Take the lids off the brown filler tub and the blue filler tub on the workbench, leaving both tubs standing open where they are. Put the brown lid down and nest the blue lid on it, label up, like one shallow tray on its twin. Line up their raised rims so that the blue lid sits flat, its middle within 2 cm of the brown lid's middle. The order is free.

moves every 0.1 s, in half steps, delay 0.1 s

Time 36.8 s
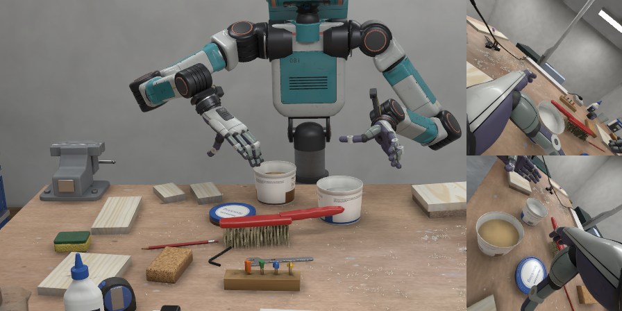C518 R494636674500600499581500441093t515472612i521621608m504623611r487623608l470617586e433610753 L572635673420522445443500582093t515537605i522370599m504368603r487368599l468376577e648656776

R501472518
R500488508
hold
R501498501 L501498501
hold
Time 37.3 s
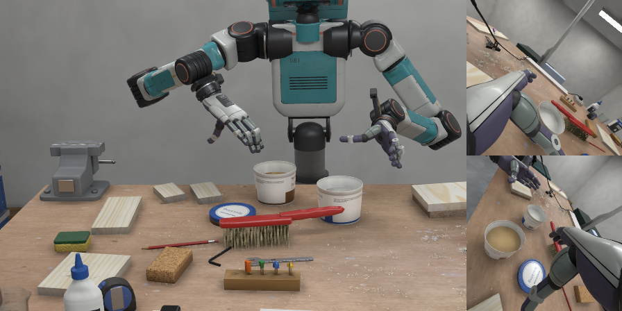C518 R495632676500600500581500441093t515472612i521621608m504623611r487623608l470617586e432609753 L573635674420522445443500582093t515537605i522370599m504368603r487368599l468376577e648656777

L499500499
hold
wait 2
L500500500
L501498501
hold
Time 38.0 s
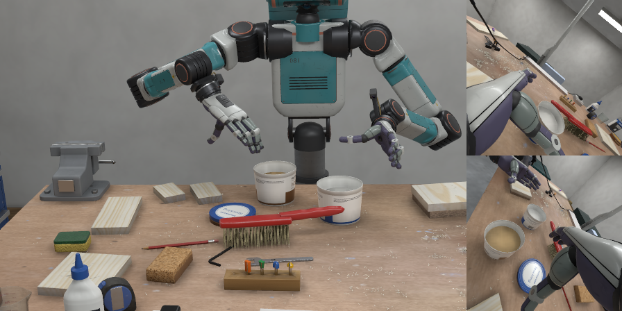C518 R494632676500600500581500441093t515472612i521621608m504623611r487623608l470617586e432609753 L572635673420522445443500582093t515537605i522370599m504368603r487368599l468376577e648656776

hold
L500500500
hold
hold
hold
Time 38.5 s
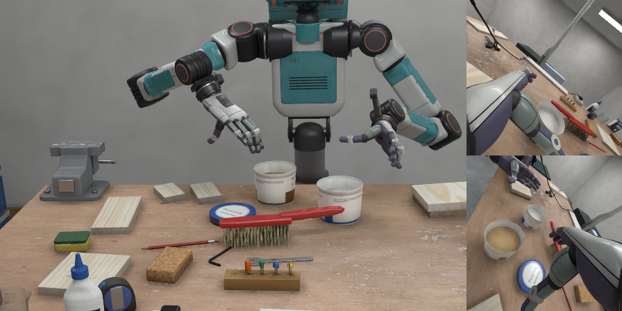C518 R494632676500600500581500441093t515472612i521621608m504623611r487623608l470617586e432609753 L572635673420522445443500582093t515537605i522370599m504368603r487368599l468376577e648656776

hold
hold
hold
hold
R500500500 L500500500
R501500499
L501498501
R500498500
hold
hold
L499500501
hold
hold
hold
hold
hold
hold
hold
hold
hold
R500498503
hold
L499500499
hold
hold
hold
hold
hold
hold
hold
hold
L501498501
hold
hold
hold
hold
hold
R500498503 L500498503
hold
L501500499
hold
hold
hold
hold
hold
hold
hold
hold
hold
hold
L499500501
hold
hold
hold
hold
R500500500 L500498500
Re497492500 L499500499
hold
R499498501
hold
hold
R501498501 L501498501
hold
hold
hold
hold
hold
hold
hold
hold
hold
hold
L500498503
R501500499
R501500499 L501500499
hold
hold
hold
hold
hold
hold
hold
hold
hold
hold
hold
hold
hold
hold
hold
R498498504
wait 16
L501498501
hold
R501500499 L501500499
R501500499
hold
hold
hold
hold
hold
hold
hold
hold
hold
hold
hold
hold
hold
R498498504 L500498503
done
